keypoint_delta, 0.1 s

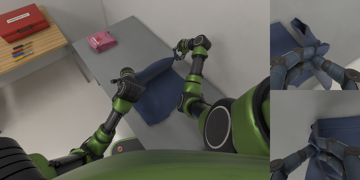R 297 713 620, -11 98 15, 58 19 -79, 0, tips 0 -6 142, 12 6 144, -12 6 144. L -31 609 368, 2 90 43, -20 -42 88, 0, tips 0 3 140, 12 -7 144, -12 -7 144. Base. Camera 883, 0 90 44, 100 0 0

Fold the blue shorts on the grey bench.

R489500516500500500500501500t500518490i500485493m500486494 L488500516500499501500499501t500484491i500515493m500515493 B488494500
